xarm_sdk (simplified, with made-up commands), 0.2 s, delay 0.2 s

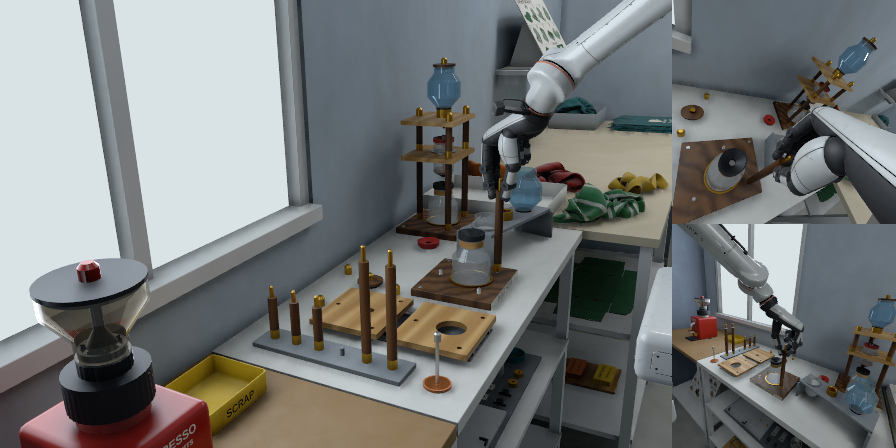R 513 -232 211, 1 0 -100, 76 -66 0, 6, tips 20 53 176, 35 81 178, 8 80 177, -15 60 80, -31 59 72. Base. Camera 121 1099 593, 50 -81 -31, -86 -51 -5
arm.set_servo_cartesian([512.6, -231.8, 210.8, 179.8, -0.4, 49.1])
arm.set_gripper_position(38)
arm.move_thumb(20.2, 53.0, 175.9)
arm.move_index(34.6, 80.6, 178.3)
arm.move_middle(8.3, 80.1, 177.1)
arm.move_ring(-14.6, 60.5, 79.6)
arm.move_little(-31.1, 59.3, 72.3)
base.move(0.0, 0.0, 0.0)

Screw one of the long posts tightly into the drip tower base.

arm.set_servo_cartesian([513.5, -231.1, 211.2, 179.8, -0.1, 24.1])
arm.set_gripper_position(0)
arm.move_thumb(25.1, 68.1, 171.0)
arm.move_index(31.8, 69.4, 174.4)
arm.move_middle(8.2, 75.2, 174.7)
arm.move_ring(-14.9, 60.9, 79.2)
arm.move_little(-30.1, 58.9, 73.0)
